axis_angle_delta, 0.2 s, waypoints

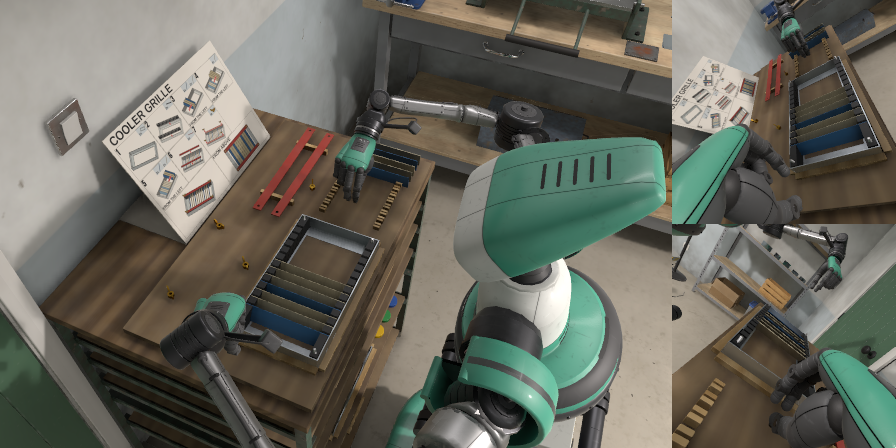R 463 -245 78, 1 36 -93, -1 93 36, 7, tips 15 36 124, 24 58 125, 6 58 126, -10 40 65, -22 39 59. L 471 257 200, 0 -6 -100, -33 94 -6, 12, tips 15 -28 124, 15 -66 126, 7 -44 74, -10 -40 66, -21 -39 60. Base. Camera 121 662 1080, 26 -61 -75, -91 -40 1

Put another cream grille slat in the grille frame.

right position: -0.1 -5.3 -0.1; rotation: -0.98 0.21 -0.01 1.2; gripper: 0.7; thumb: 0.0 0.1 0.0; index: 0.0 -0.1 0.0; middle: 0.0 0.0 0.0; ring: 0.0 0.0 0.0; little: 0.1 0.0 0.0
left position: 0.0 -0.1 0.0; rotation: -0.17 -0.22 0.96 0.2; gripper: 1.3; thumb: 0.0 0.0 0.0; index: 0.0 0.0 0.0; middle: 0.0 0.0 0.0; ring: 0.0 0.0 0.0; little: 0.1 0.0 -0.1
base: 0.0 0.0 0.0
